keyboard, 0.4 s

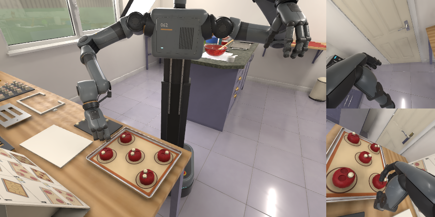R -248 512 566, 1 100 -1, 47 -1 -88, 15, tips 17 25 107, 26 68 109, 6 43 74, -13 41 66. L 386 127 593, -2 100 0, -11 -1 99, 96, tips 17 13 122, 29 -106 123, 6 -107 125, -18 -107 121. Base. Camera 572, 1 53 85, 100 -2 0

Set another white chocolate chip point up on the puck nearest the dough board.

R> a53 w76 e10
